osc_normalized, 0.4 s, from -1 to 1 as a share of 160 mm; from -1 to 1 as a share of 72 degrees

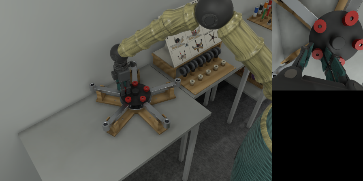R 812 -75 108, 0 0 -100, -87 49 0, 37. Camera 192 629 1033, 43 -56 -71, -82 -57 -4

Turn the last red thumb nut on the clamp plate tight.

[-0.001, -0.002, 0.006, 0.003, 0.003, 0.635, 0.33]
